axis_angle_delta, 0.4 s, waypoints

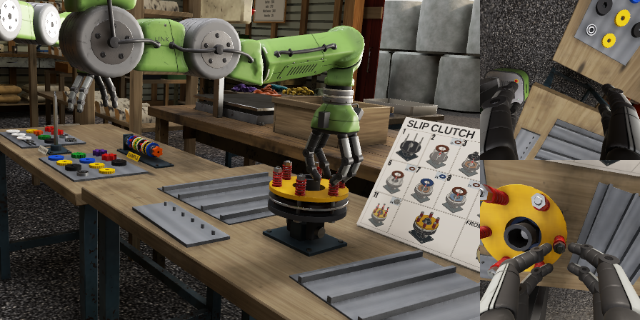R 515 -399 990, 0 0 -100, -18 -98 0, 24, tips 19 -19 146, 18 20 146, -18 20 146, -18 -20 146. L 622 415 1036, 1 0 -100, 100 9 1, 126, tips 19 74 147, 18 -74 147, -18 -74 146, -18 74 147. Base. Camera -482 -799 1250, 83 52 -22, 54 -84 6

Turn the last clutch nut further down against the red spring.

right position: 0.0 0.0 0.0; rotation: -0.07 0.00 -1.00 0.6; gripper: 1.9; thumb: 0.0 0.3 0.0; index: 0.0 -0.3 0.0; middle: 0.0 -0.4 0.0; ring: 0.0 0.4 0.0
left position: 0.0 0.0 0.0; thumb: 0.0 -0.1 0.1; index: 0.0 0.1 0.0; middle: 0.0 0.0 0.0; ring: 0.0 0.1 -0.1
base: 0.0 0.0 0.0
